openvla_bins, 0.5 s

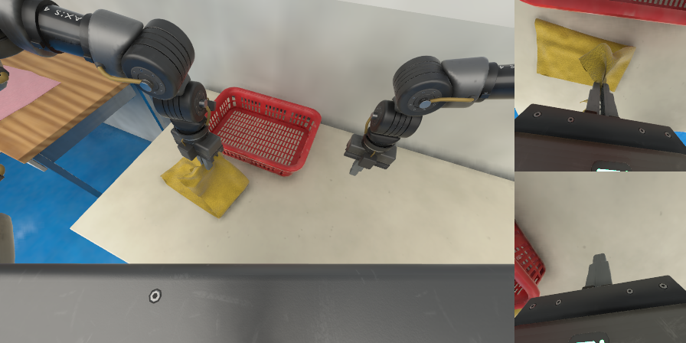R 298 -2 599, 0 53 85, 91 35 -23, 0. L -139 -21 535, 0 53 85, 85 44 -28, 4. Base. Head 0 58. Camera 1398, 0 -53 -85

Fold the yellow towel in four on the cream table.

128 128 128 128 128 128 0 92 126 170 128 132 133 0 128 128 128 128 128
